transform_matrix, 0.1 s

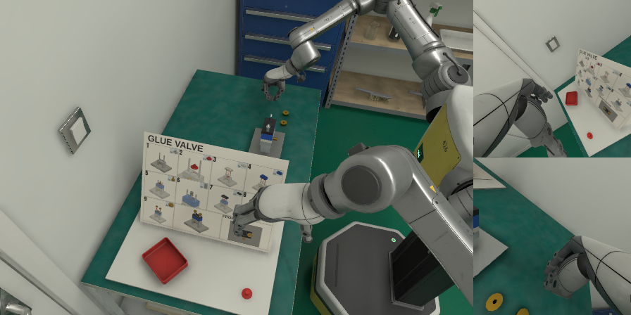R 628 -344 82, 0 0 -100, 100 -1 0, 5, tips 16 35 134, 25 56 135, 7 57 135, -11 46 60. L 527 421 414, 0 0 -100, -100 0 0, 104, tips 9 10 133, 25 -112 135, 7 -113 135, -11 -113 131. Base. Camera 537 730 963, 13 -63 -77, -97 -23 2
right matrix: 0.011 1.000 -0.005 0.628 1.000 -0.011 0.000 -0.344 0.000 -0.005 -1.000 0.082; gripper: 0.005; thumb: 0.016 0.035 0.134; index: 0.025 0.056 0.135; middle: 0.007 0.057 0.135; ring: -0.011 0.046 0.060
left matrix: 0.000 -1.000 -0.002 0.527 -1.000 0.000 -0.001 0.421 0.001 0.002 -1.000 0.414; gripper: 0.104; thumb: 0.009 0.010 0.133; index: 0.025 -0.112 0.135; middle: 0.007 -0.113 0.135; ring: -0.011 -0.113 0.131
base: 0.000 0.000 0.000

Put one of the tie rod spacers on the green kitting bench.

right matrix: 0.009 1.000 -0.004 0.628 1.000 -0.009 -0.001 -0.343 -0.001 -0.004 -1.000 0.037; gripper: 0.000; thumb: 0.016 0.045 0.131; index: 0.024 0.050 0.133; middle: 0.006 0.053 0.133; ring: -0.011 0.045 0.060
left matrix: 0.000 -1.000 -0.002 0.527 -1.000 0.000 -0.002 0.421 0.002 0.002 -1.000 0.414
